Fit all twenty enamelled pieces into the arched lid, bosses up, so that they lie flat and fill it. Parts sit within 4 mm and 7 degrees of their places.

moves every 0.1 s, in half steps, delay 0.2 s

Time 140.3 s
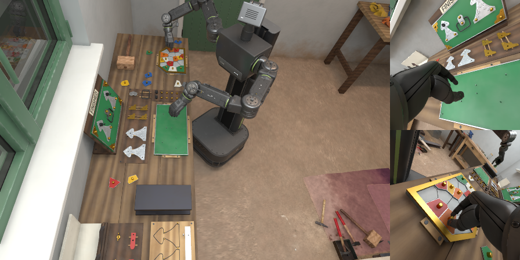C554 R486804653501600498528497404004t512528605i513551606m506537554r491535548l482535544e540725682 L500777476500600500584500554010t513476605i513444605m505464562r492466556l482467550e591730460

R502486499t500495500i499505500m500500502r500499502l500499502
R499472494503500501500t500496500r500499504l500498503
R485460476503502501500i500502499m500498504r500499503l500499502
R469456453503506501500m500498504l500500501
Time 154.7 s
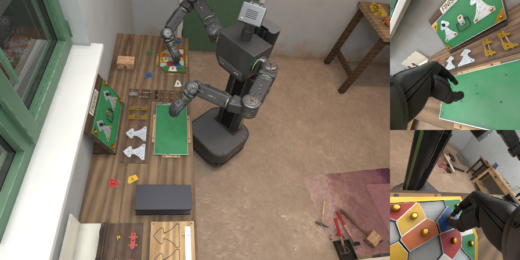C554 R498802615503600498570497429001t513529604i513548605m505538554r491535548l482535544e521720675 L500777476500600500584500554010t513476605i513444605m505464562r492466556l482467550e591730460

R503506501
hold
hold
hold
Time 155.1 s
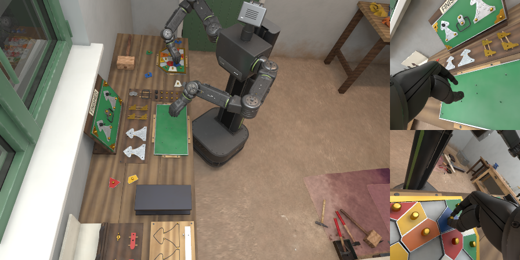C554 R498803615503600498570497429001t513529604i513548605m505538554r491535548l482535544e521720675 L500777476500600500584500554010t513476605i513444605m505464562r492466556l482467550e591730460

hold
R502498499t500503499i500496499
R502500499t499500500i500499500
Rt500499500i500501500
Rt500498500i500502500
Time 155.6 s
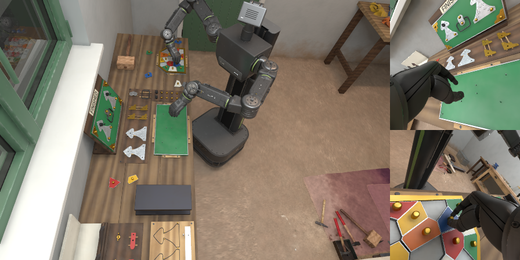C554 R498804615503600498570497429002t513529604i513549606m505538554r491535548l482535544e521720675 L500777476500600500584500554010t513476605i513444605m505464562r492466556l482467550e591730460

Rt501498500i500502500
R502496499t500497500i499503500
R502486499t500497500i499505500m500500501r500500501l500500501
R497472495499500503500m500499504l501498502
R478462483500502504500m500500503r500499505l500498505
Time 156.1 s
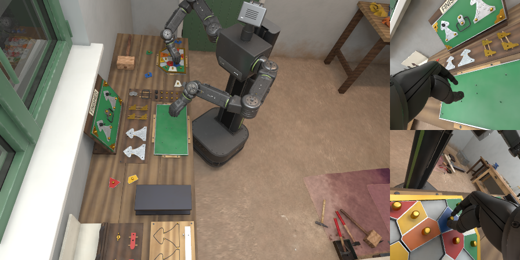C554 R498803615503600498570497429007t513525604i513552606m505538555r491535548l482535544e521720675 L500777476500600500584500554010t513476605i513444605m505464562r492466556l482467550e591730460

R453458465503504505500t500499500m500499506
R410468437502510503500l500500503
R374480413502514503500r500500502
R346490393501518502500m500500502r500500502l501500501
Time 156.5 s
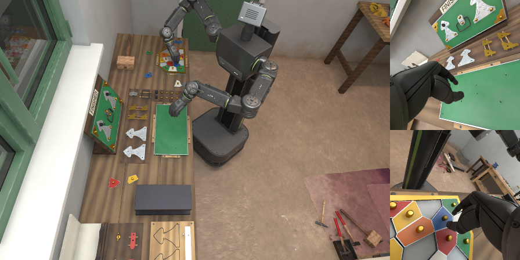C554 R494798612501600499569499428009t513524604i512556606m505537559r492534553l482533548e518721674 L500776477500600500584500554010t513476605i513444605m505464562r492466556l482467550e591730460

R333496384501520502500l501500501
R340498387501518502500l500500501
R356504398499516503500r500500501l500500501
R395522423499512503500
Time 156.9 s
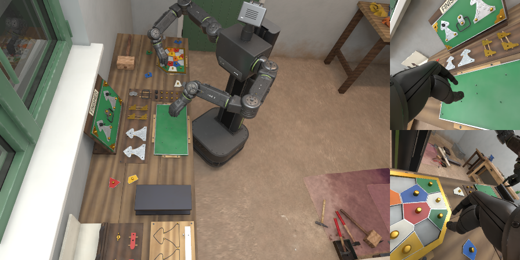C554 R467797595501600500562500421010t513524604i512556606m505536562r492534555l482533549e499731661 L500777476500600500584500554010t513476605i513444605m505464562r492466556l482467550e591730460

R432544450499510503500
R466554474
R487554489
R496538498
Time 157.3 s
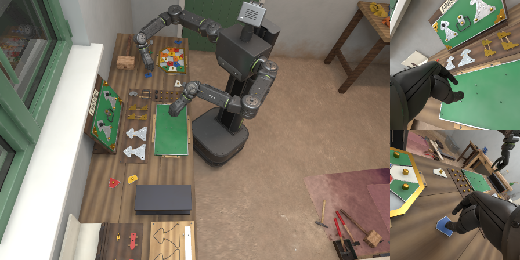C554 R453802585501600500557500418010t513524604i512556606m505536562r492534555l482533550e490738649 L500777476500600500584500554010t513476605i513444605m505464562r492466556l482467550e591730460

hold
hold
hold
hold
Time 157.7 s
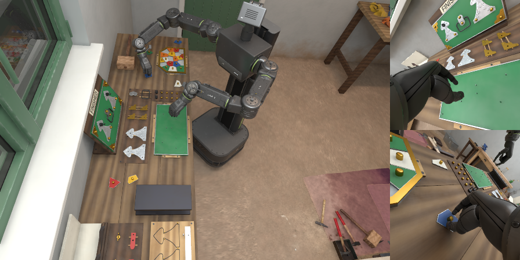C554 R452807584500600500557500418010t513524604i512556606m505536562r492534555l482533550e489740648 L500776476500600500584500554010t513476605i513444605m505464562r492466556l482467550e591730460

hold
Rt500504500i501493500
hold
Rt500504500i501493499
Rt500504500i501493499
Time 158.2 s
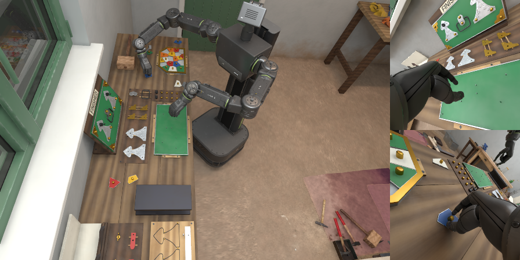C554 R452807584500600500557500418005t513526604i513551606m505536562r492534555l482533550e489740648 L500777476500600500584500554010t513476605i513444605m505464562r492466556l482467550e591730460

Rt500504500i501494500
Rt500503499i500496499
Rt501507498i501493497m500500498r500500498l500500498
Ri501492496m500500497l501500498
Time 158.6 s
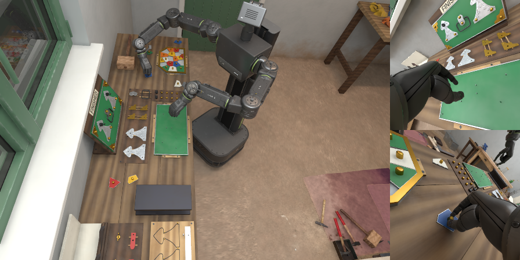C554 R452807584500600500557500418002t513527605i513547607m505537562r492534555l482533550e489740648 L500776476500600500584500554010t513476605i513444605m505464562r492466556l482467550e591730460

R503488501t501512497i502489496r500500498 L505498497
R503466501i502490497m500500497r500500498l501501498 L512498493
R494438509500510500500m500500497r500500498 L532498476
R477412523500526500500i502489496r500500498l500500498 L561498454
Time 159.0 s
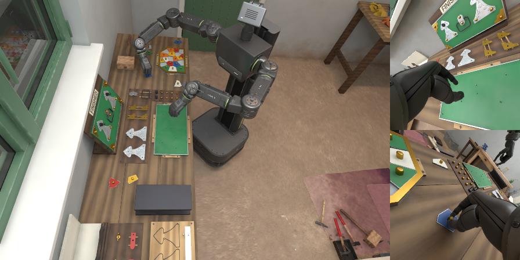C554 R452805584500600500557500418001t513529605i514548606m505537559r492534553l483533547e489739648 L501776476500600500584500554010t513476605i513444605m505464562r492466556l482467550e591730460

R454406547500552500500 L593498429
R426420575500580500500i501488496m500500497r500500498l500500498 L620498408e631500462
R405442598500604500500 L638500395e651502467
R388464613500620500500 L645500388e662498478
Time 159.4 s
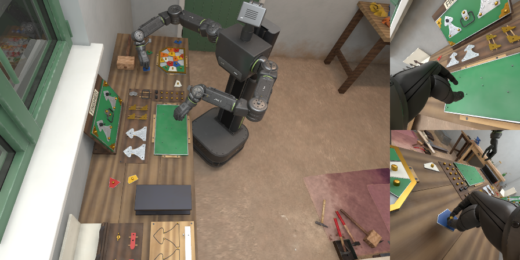C554 R444792592500600500531500405001t512529605i513547606m505537556r492534551l482533546e493735653 L514776465500600500584500554010t513476605i513444605m505464562r492466556l482467550e604730455

R379476620498628501500m500501499r500501498l500501499 L647500387e661500491
R377482624499632503500 L647500385e658502502
R375484625501632502500e515492517 L642500390e644502513
R375482625501632502500e504500502 L631498399
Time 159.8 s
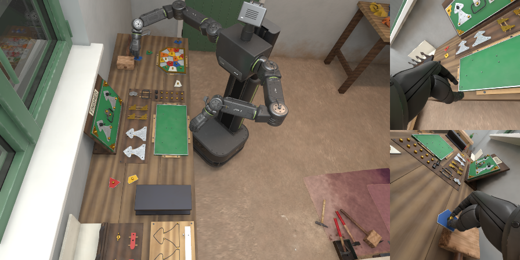C554 R428788608501600500473500404001t512529605i513547606m505537554r492535549l482534544e498731659 L534777449500600500584500554010t513476605i513444605m505464562r492466556l482467550e629730452

R381484619501628502500 L606500417
R391484609500618504500 L573498444
R411488589500596504500 L543498467
R437492562502566503500 L521498485
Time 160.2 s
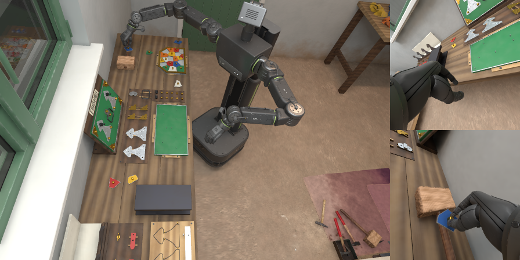C554 R407786628501600499415501448001t512529605i513547606m505538554r492535548l482534544e498731659 L552776435500600500584500554010t513476605i513444605m505464562r492466556l482467550e646731455

R464496536501540502500
hold
hold
hold
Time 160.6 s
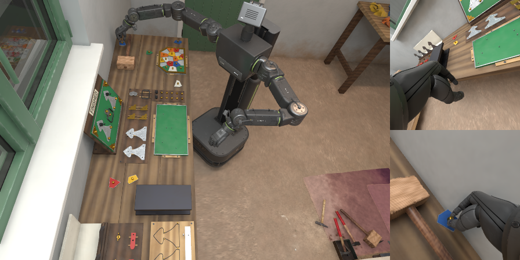C554 R401785634500600499405500468001t512529605i513547606m505538554r492535548l482534544e495733657 L554776433500600500584500554010t513476605i513444605m505464562r492466556l482467550e648731456

hold
R503498501
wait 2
L503500501
hold
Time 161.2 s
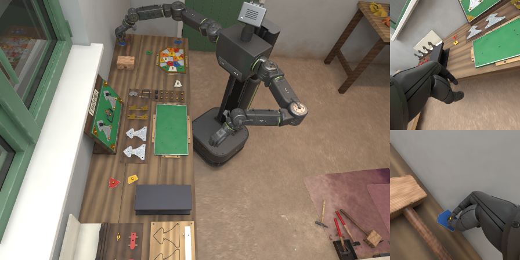C554 R401785634500600500405500469001t512529605i513547606m505538554r492535548l482534544e495733657 L554776434500600500584500554010t513476605i513444605m505464562r492466556l482467550e648731455

hold
B501502499
B503506495
L502500499 B507513490
B511520484
B514527478
B518534473
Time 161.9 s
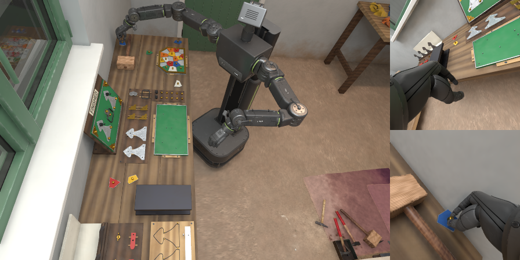C554 R404785635500600499404500472001t512529605i513547606m505538554r492535548l482534544e499733654 L551776430500600500585500552010t513476605i513444605m505464562r492466556l482467550e646731449

B521540468
B525545464
B528550460
Rt502510497 B530554457
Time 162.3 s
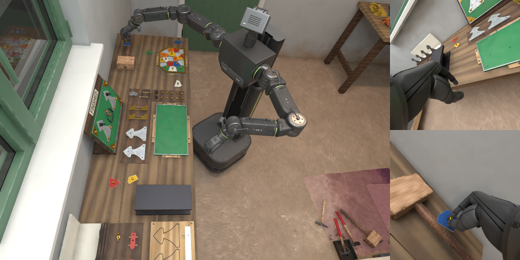C554 R414785634500600499402500481001t512529605i513547606m505538554r492535548l482534544e510733646 L542776418500600500590500544010t513476605i513444605m505464562r492466556l482467550e639731428

B532558453
B534561451
B536563449
B537564448
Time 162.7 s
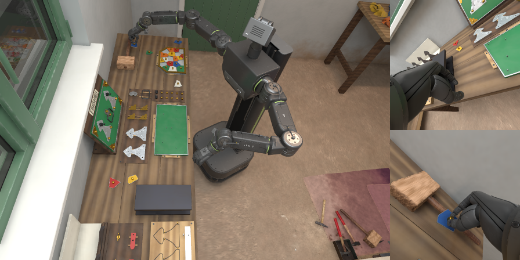C554 R426785633500600499400500492001t513529605i513547606m505538554r492535548l482534544e525733631 L530776403500600500594500534010t513476605i513444605m505464562r492466556l482467550e624731398

B538565447
B538566447
B537565447
B536563448
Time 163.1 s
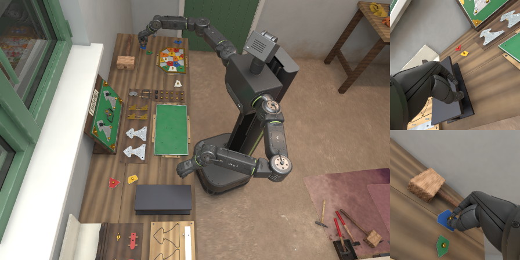C554 R442785628500600500400500507001t513528605i513547606m505538554r492535548l482534544e540733611 L510777385500600500598500519010t513476605i513444605m505464562r492466556l482467550e603731367

B534561450
B532558453
B530555456
B528551460
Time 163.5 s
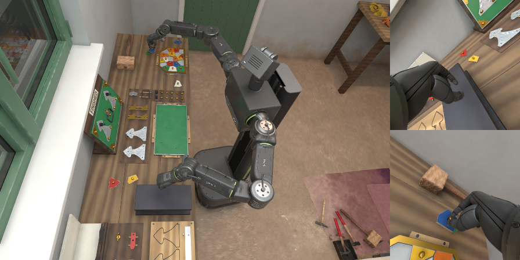C554 R459785621500600500403500523001t513528605i513547606m505538554r492535548l482534544e552733591 L486777370500600500600500503010t513476605i513444605m505464562r492466556l482467550e578731340

B525546464
B522540468
B519534472
B515528477
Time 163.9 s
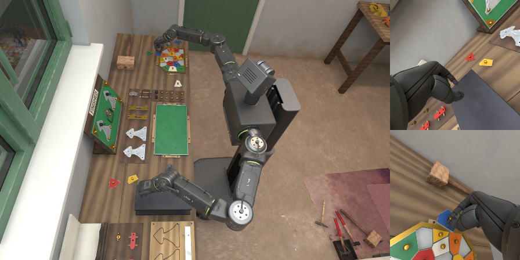C554 R468785615500600500405500532001t513528605i513547606m505538554r492535548l482534544e558733575 L471777363500600500600500493010t513476605i513444605m505464562r492466556l482467550e558731323

B511521483
B507514489
B504507495
hold
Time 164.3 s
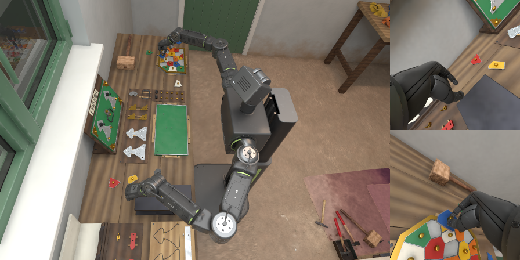C554 R474785611500600500408500538001t513528605i513547606m505538554r492535548l482534544e561732567 L461777359500600500599500487010t513476605i513444605m505464562r492466556l482467550e547731315

hold
hold
hold
hold
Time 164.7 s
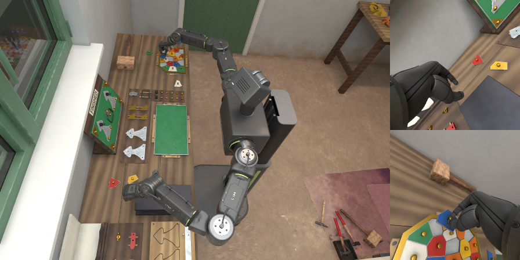C554 R474785611500600500408500539001t513528605i513547606m505538554r492535548l482534544e560733567 L460776360500600500599500487010t513476605i513444605m505464562r492466556l482467550e546731315

R501500497500506500500
R503508498500518500500
R504524500500544500500
R504540500502570499500
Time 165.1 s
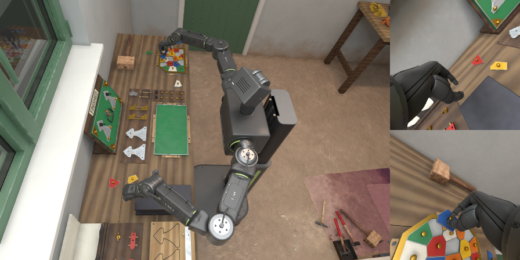C554 R474785611500600500408500540001t513528605i513547606m505538554r492535548l482534544e560733567 L460777359500600500599500487010t513476605i513444605m505464562r492466556l482467550e546731315

R504550500503588501500
R503556498503594501500
R503554501501578502500
R502550499501556502500
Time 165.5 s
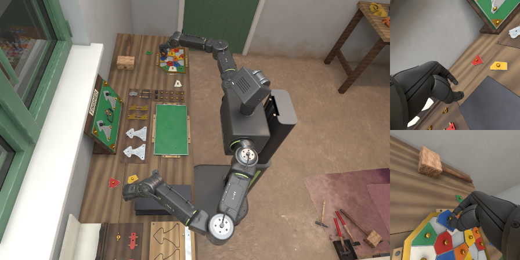C554 R475793611501600500432501573001t513528605i513547606m505538554r492535548l482534544e559734567 L460777359500600500599500487010t513476605i513444605m505464562r492466556l482467550e546731315

R503540501501532502500
R502530499
R503518498
hold
